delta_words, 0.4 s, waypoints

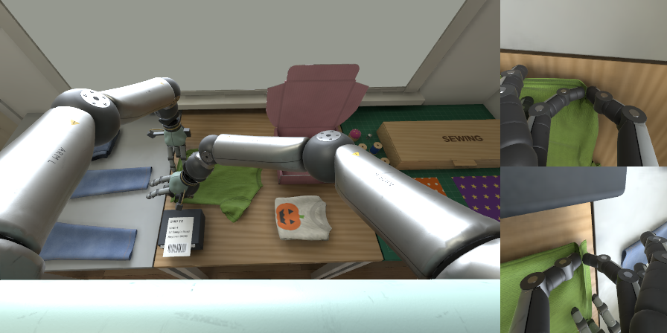R -263 720 339, -54 84 0, -84 -54 1, 0, tips 0 -11 143, 23 78 145, 0 5 143, -23 78 145. L -266 729 527, 0 100 -6, -1 6 100, 0, tips 0 11 143, 23 -77 145, 0 -5 143, -23 -78 145. Base. Head 0 57. Camera 748, 0 84 54, 100 0 0

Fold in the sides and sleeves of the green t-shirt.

R up 2 near 2 tipaway 0t500511496m500486494r500500500 L left 1 down 1 away 6 tipaway 0t500492497i500499500m500510496r500500500 B500500500
